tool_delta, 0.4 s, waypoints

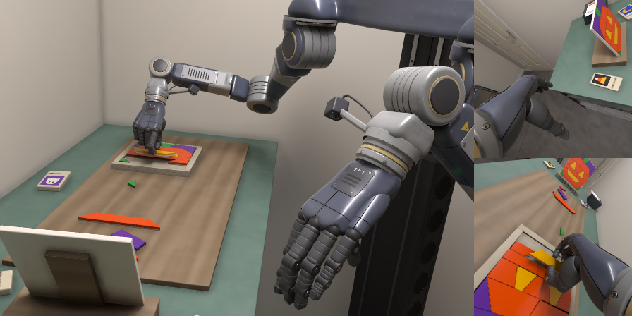R -195 469 1256, 0 100 0, -11 0 -99, 9, tips 18 30 107, 18 62 108, 7 45 62, -10 42 56, -22 42 51. L 123 319 492, 0 100 0, 80 0 60, 96, tips 15 12 123, 21 -106 124, 4 -106 125, -13 -107 122, -28 -104 102. Base. Camera 517, 2 35 94, 100 -7 0

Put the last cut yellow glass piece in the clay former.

R500501504502501499491t500505497i501493497m500500500r500499501l500500501 L500500500500500500500 B500500500
